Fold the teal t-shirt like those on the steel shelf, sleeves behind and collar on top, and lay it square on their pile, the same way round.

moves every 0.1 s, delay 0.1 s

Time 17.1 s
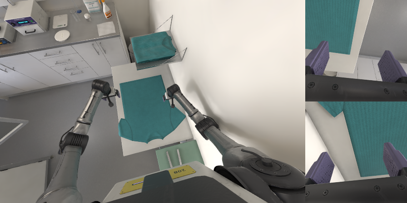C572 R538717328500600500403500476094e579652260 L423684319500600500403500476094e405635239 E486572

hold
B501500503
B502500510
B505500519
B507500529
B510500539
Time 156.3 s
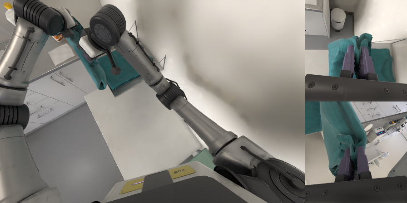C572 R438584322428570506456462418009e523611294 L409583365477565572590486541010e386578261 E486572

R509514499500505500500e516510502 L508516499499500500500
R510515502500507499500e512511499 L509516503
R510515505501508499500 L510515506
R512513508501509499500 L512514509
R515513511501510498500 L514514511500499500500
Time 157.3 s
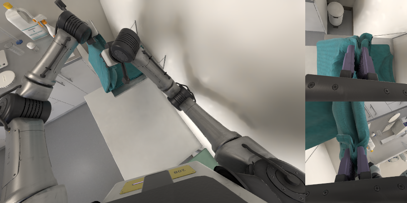C572 R452599331439573530430468436009e537621294 L423599374478567571590486542010e398584270 E486572

R514512512501511497500 L514512513500500499500
R513511512500510497500 L512512512
R511510511500509497500 L511511511
R509508510500508497500 L509510510
R508507508500507497500 L507508508499499500500
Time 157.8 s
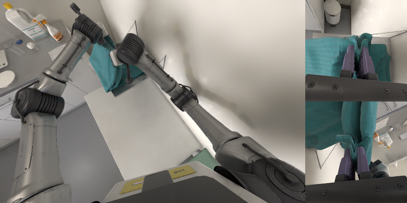C572 R459605337450576540418473449008e540623294 L430606380479568571590485542010e406586275 E486572

R507506507500506498500 L506506507
R505505505500504498500 L505504506
R503503503 L503503503
R501500501500501500500
hold
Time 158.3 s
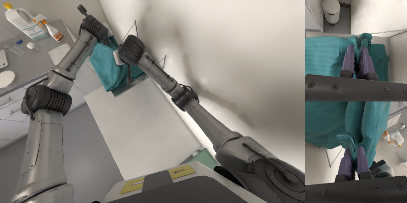C572 R462608340455578544414476455008e541623294 L433608383478568570589485542010e410586277 E486572

hold
R500500500
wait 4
Re492505493
Re481511484
Re475513479
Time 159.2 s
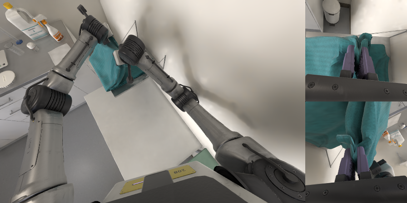C572 R462608340455578544414475455008e537625291 L433608383478568570589485542010e410586277 E486572

Re474511478
Re475508479
hold
hold
Re497500498
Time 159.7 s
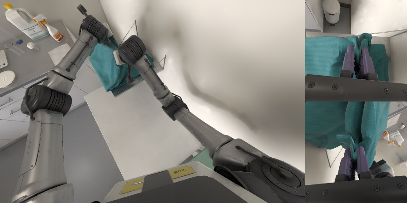C572 R462608340455578544414475455008e528629283 L433608383478568570589485542010e410586277 E486572

hold
hold
hold
R503500501501501500500e504500503 L502500501500501500500
R504500501501502499500e509500505 L504501501501501499500
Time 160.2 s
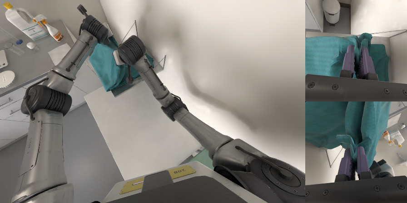C572 R462608340455578544414476455008e528629283 L433608383478568570589485542010e410586277 E486572

R507501502e511499507 L507502502501501499500
R508502503500501499500e512500507 L508502503
R510503503500501499500e510501505 L509502504
R509502503500501499500 L509502504
R507501503 L507502503501501500500
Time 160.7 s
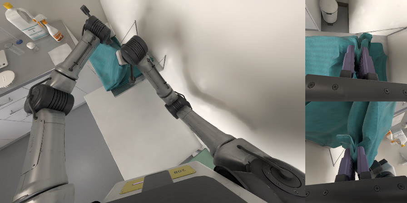C572 R466609341458578545413478457008e533629286 L437609384480568571590484541010e413587278 E486572

R505501502501501499500 L505502502
R503500501
R502500500
hold
hold
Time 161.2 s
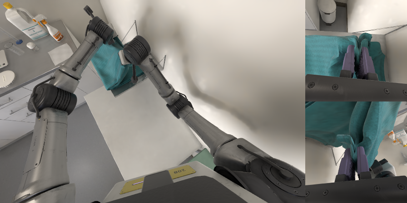C572 R468609342459578546412479457008e534629286 L439610385481568571590484540010e413587278 E486572

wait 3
R502502502500501500500 L502502502500500499500
R504506504500502499500 L504505504501500499500
R506509506500502498500 L505509506
R506511507500502497500 L505511506502500499500
R507513508500503497500 L505512508502501499500
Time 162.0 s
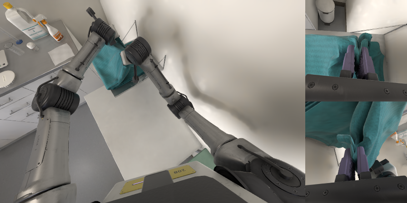C572 R470613344462579547411481460008e536630286 L440613387482567572590482539010e416588279 E486572

R508515509500503496500 L506514508503501499500
R510516510501503495500 L507515508503501499500
R510517510501503494500 L507516509503501499500
R509518510500503493500 L507516509503501498500
R509518511500502492500 L506516509503501498500
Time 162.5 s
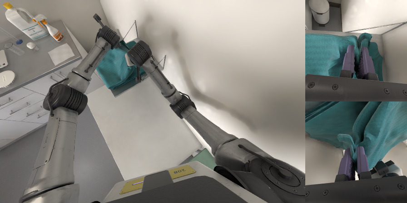C572 R474622350472582549407490464008e540631286 L444621392485564576590478536010e422592280 E486572

R509518510500502492500 L505516508503501499500
R510518510500502492500 L505515507503500499500
R509517509499502492500 L504514506502500498500
R507515508499502492500 L504512506502500499500
R506513507500501493500 L503510505502500499500
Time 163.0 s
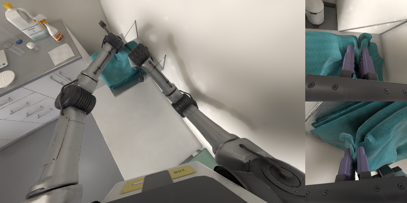C572 R479631355486586549406504467008e542630288 L446629395487561578590474535010e428595281 E486572

R505512506500501494500 L503509504502500499500
R504510505500501495500 L501507503
R503507504500500495500 L501505503501500499500
hold
hold
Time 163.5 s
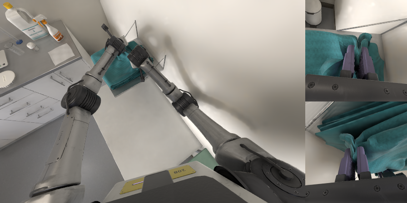C572 R481636357494587549406512467008e542629289 L447633397488560580590472534010e432596282 E486572

hold
R500500500 L499500500
hold
Re496501497
Re488505490
Re482507486
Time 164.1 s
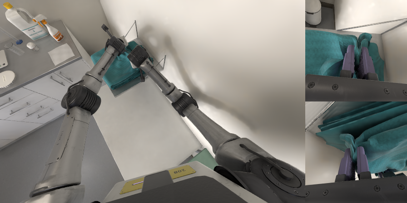C572 R481636357494587549406512467008e540631287 L447633397488559580590472534010e432596282 E486572

Re482507486
R500500500500501499500
hold
hold
R502500501499498500500 L501500501501500500500
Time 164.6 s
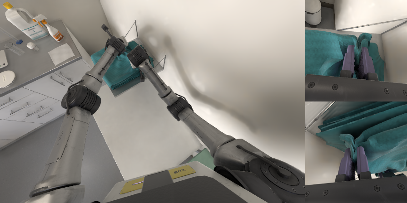C572 R481636357495587549406512468008e535632283 L447633397488559580590472534010e432596282 E486572

R503501502498496501500 L501500502
R504503503496494501500 L502501502501501500500
R504504504494494501500 L501501502
R503505503493493502500 L501502502
R503506502493493502500
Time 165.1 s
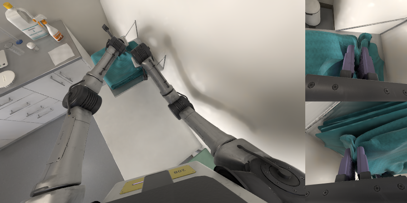C572 R482637359488591540410507458008e537631285 L448633398489559580590472533010e433596282 E486572

R503506502493493502500 L502501502501501500500
R501506502492493503500 L502501502
R501506501492493503500 L502501502
R500505500493494503500 L502501502501501500500
R500505500494495503500
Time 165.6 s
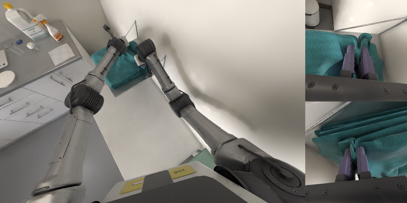C572 R483640359479594526416496447008e537629287 L449634399490558581591472531010e435596282 E486572

R500505500494496502500 L500502500
hold
hold
L500500500
hold
hold
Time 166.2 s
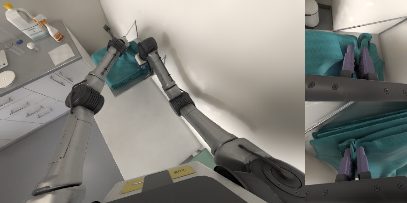C572 R483641360476595520418491444008e537628288 L449634399490558581591472531010e435596282 E486572

hold
hold
hold
hold
R501503499
hold
R500502499
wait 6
R501503500500499500510
R502503500500499500506
R503502501499500500511
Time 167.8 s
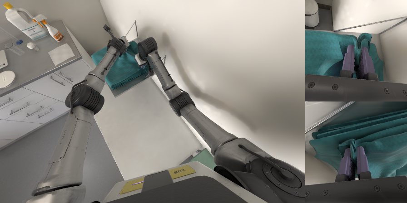C572 R483641360476595520418491443012e538628288 L449634399490558581591472531010e435596282 E486572

R503500502
R502500502
hold
R501502500
R500502500
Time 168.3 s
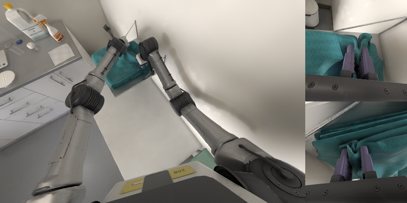C572 R484642360476595519418490444019e538628289 L449634399490558581591472531010e435596282 E486572

R501502501501500500505
hold
R502501501500500500505
R503501502
R503501502500500500506
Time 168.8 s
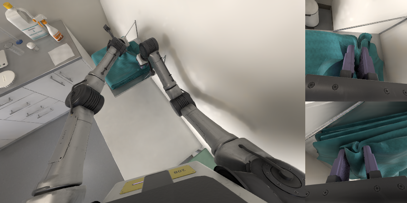C572 R485643361476595520418491444029e539628288 L449634399490558581591472531010e435596282 E486572

R503501502
R503501502500500500505
R503502502
R502501502500500500506
R502502501
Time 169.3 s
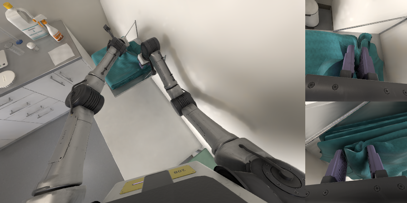C572 R486643362476595520418491444045e540628289 L449634399490558581591472531010e435596282 E486572

R502502502500500500505
R503502502
R503502502500500500505
R503502502
R502503501500500500506
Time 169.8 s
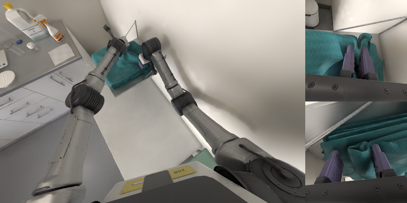C572 R488644363475595520418490444056e540629289 L449634399490558581591472531010e435596282 E486572

R503503502
hold
hold
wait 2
R501498501499500499503
R500494502499500499507
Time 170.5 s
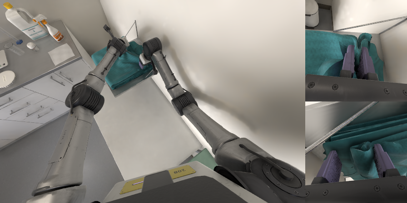C572 R488644363475595519418490444062e541628290 L449634399490558581591472531010e435596282 E486572

R498491502498500500500
R497489501497499500506
R496490500497499500500
R495491499497499500506
R493494498497499500500
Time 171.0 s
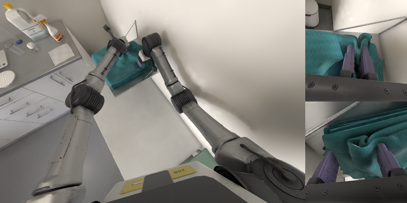C572 R487640364476596515418488443078e538624292 L449634399490558581591472531010e435596282 E486572

R492497497496499500506
R489499495495499500500
R486499494495499500506
R484499493496499500500
R485499492496499500500
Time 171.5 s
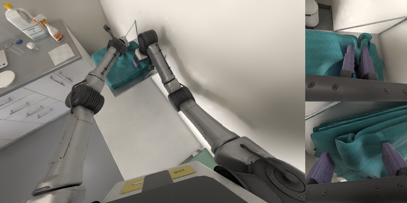C572 R481638361475597506420483443092e533620293 L449634399490558581591472531010e435596282 E486572

R488500493497499500500
R492500495498499500500
R496502497
R498505499
R499508500
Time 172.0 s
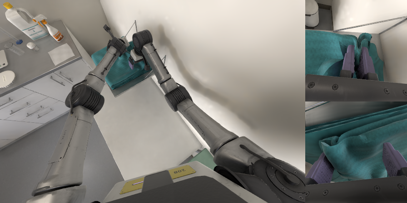C572 R476639358475597502420481443092e531620293 L449634399490558581591472531010e435596282 E486572

R499509500
R500506500
hold
hold
hold
R500501500
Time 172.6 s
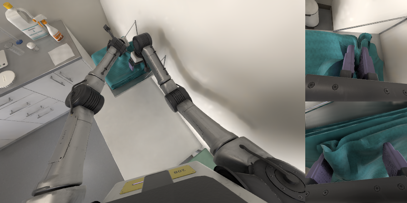C572 R476642358475597502420481443092e531620292 L449634399490558581591472531010e435596282 E486572

hold
R500502500
hold
R500502499
hold
R500502500
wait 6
R501501500
R502501501
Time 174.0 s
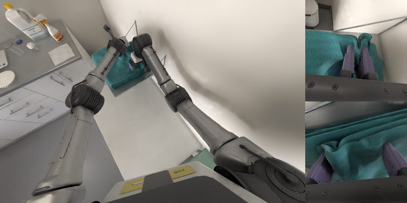C572 R476642358476597502420482443092e531620292 L449634399490558581591472531010e435596282 E486572

R504502502
R505501502
R505501502
R505501502
R505501503
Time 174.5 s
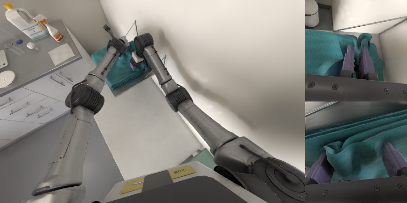C572 R478643359475597502420481443091e532621292 L449634399490558581591472531010e435596282 E486572

R505501503
R505501503
R505501503
R506501503
R506501502
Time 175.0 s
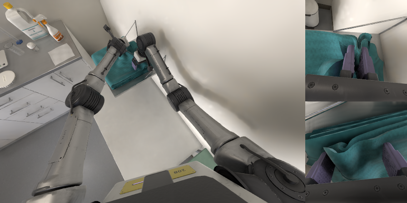C572 R481643361475597502420481443091e534621293 L449634399490558581591472531010e435596282 E486572

R506501502
R506502503
R505502503
R505502502500500500503
R505501502
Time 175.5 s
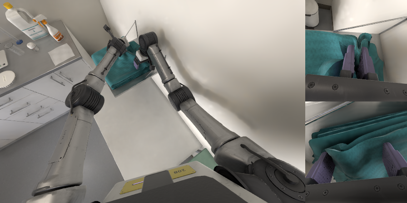C572 R483643362476597502420481443091e536621294 L449634399490558581591472531010e435596282 E486572

hold
R502502501
hold
hold
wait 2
R500494499501500501500
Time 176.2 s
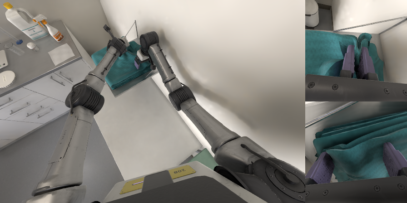C572 R485643363476597502420481442093e536621294 L449634399490558581591472531010e435596282 E486572

R500486498503501502500
R499481497505501502500
R497481495506500502500
R496483491507500502500
R496486487509501502500
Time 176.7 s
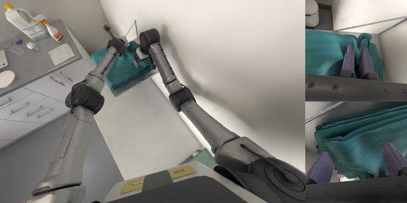C572 R484634360473595512420484442094e537624292 L449634399490558581591472531010e435596282 E486572

R496487482510502502500
R495488476510502502500
R494491471510501502500
R493495469510501501500
R493499467509501501500
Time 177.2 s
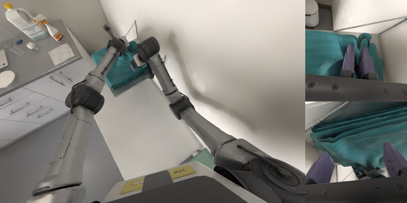C572 R481628345470590532419494442094e538634282 L449634399490558581591472531010e435596282 E486572

R493501468507501501500
R495502479
R498501493501500501500
hold
hold
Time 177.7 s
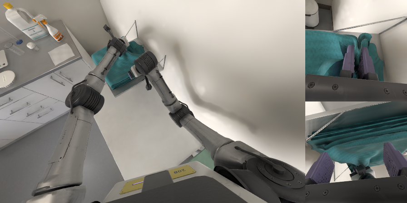C572 R479629338469587537419495442094e539640276 L449634399490558581591472531010e435596282 E486572

R496504484502499500500
R493508467505499500500
R492512458506499500500
R493513459505499500500
R493513462
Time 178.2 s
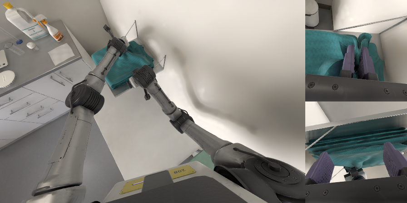C572 R476633322468584543419500441094e541647265 L449634399490558581591472531010e435596282 E486572

R493514463501498500500
R494517464500498500500
R495519465499498500500
R495521467
R495523468499499499500
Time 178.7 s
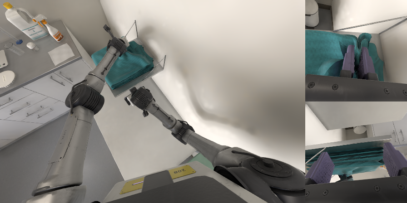C572 R473643303467584543421500439094e544654251 L449634399490558581591472531010e435596282 E486572

R496524470498499499500
R496525471498499499500
R496526473498499498500
R497526474498499498500
R497525477497499498500
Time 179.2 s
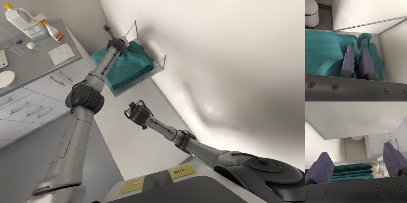C572 R471656287469586539422500437094e549658238 L449634399490558581591472531010e435596282 E486572

R498525479497499498500
R498523481497499498500
R498522482497499498500
R499520484497500498500
R499517487498500498500
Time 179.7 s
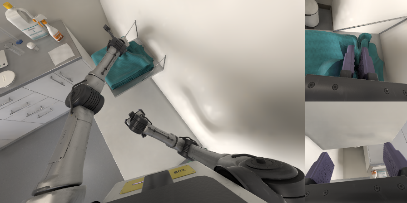C572 R470668277472590534423500436094e552659230 L449634399490558581591472531010e435596282 E486572

R500511492
hold
hold
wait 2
L499500500
L498500499 B500500499
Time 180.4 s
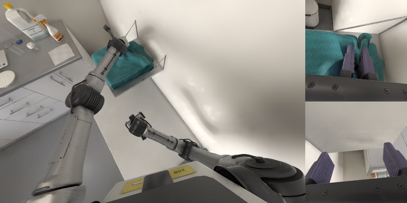C572 R470671275472590534423500436094e552660228 L449634399490558581591472531010e435596282 E486572

L496500499 B500500497
L494500499500499500500 B500500496
L493500498 B500500495
L492500497500499499500 B500500494
R499500500 L489500497500498499500 B500500492
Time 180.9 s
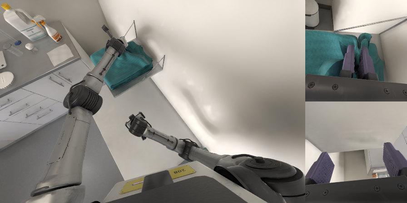C572 R470671275472590534423500436094e553660228 L446634398489558581590472532010e432597281 E486572

L488500496500498500500 B500500491
L487500495500498500500 B500500490
L484500495500498500500 B500500489
L482500494500498500500 B500500488
L481500493500497500500 B500500487
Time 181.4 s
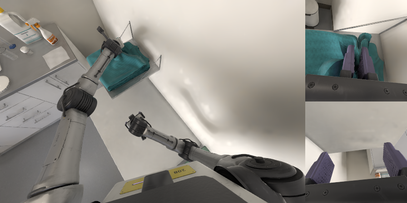C572 R470671275472590534423500436094e552659228 L439634395486558580589471536010e425598279 E486572

L480500493501497500500 B500500485
L479500492501497500500 B500500484
L478500491500497500500 B500500483
L477500491500497500500 B500500483
L475500490500496500500 B500500482
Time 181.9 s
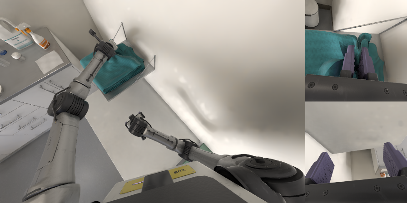C572 R470671275472590534423500436094e552659228 L427634391482557580587472541010e415600275 E486572

L474501488500496500500 B500500481
L474500487500496499500 B500500480
L472500487500496499500 B500500479
L471500487500496500500 B500500479
L472500485500496500500 B500500478
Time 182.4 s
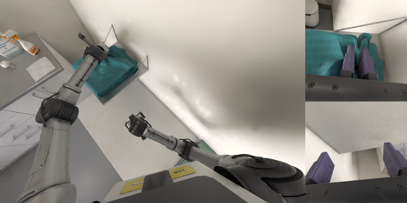C572 R470671275472590534423500436094e553659228 L413634384476558578583471547010e405602269 E486572

L471500484500495500500 B500500477
L470500483500495500500 B500500477
L470500482500495500500 B500500476
R500500500 L470500481500495500500 B500500476
L470500481501495500500 B500500476
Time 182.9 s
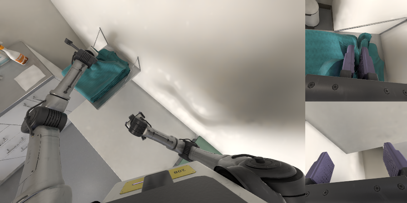C572 R470671275472590533423500436094e553659228 L397634375469558575579472555010e394603260 E486572

L470500480501495500500 B500500475
L470500479500495500500 B500500475
L470500479500495500500 B500500475
L471500478500495500500 B500500475
L471500477500495500500 B500500475
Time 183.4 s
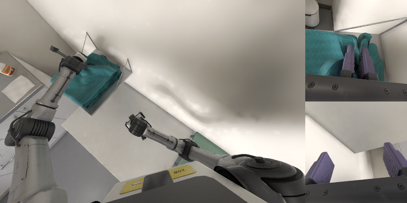C572 R470671275472590533423500436094e553660228 L381634363462557572573471562010e384603250 E486572

L472500477500495500500 B500500475
L472500477500495500500 B500500475
L473500476500495500500e484494479 B500500475
L473500476500495500500 B500500475
L474500476500496500500 B500500476
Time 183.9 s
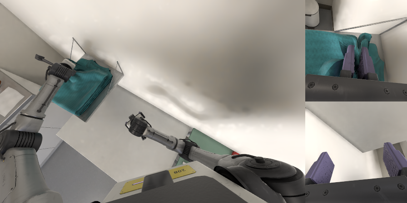C572 R470671275472590534423500436094e553659228 L366634350455557568567472568010e375601238 E486572

L475501476500496500500 B500500476
L476500475500495500500 B500500476
L477500475500495500500 B500500477
L478499476500495500500 B500500478
L479500476500496499500 B500500478
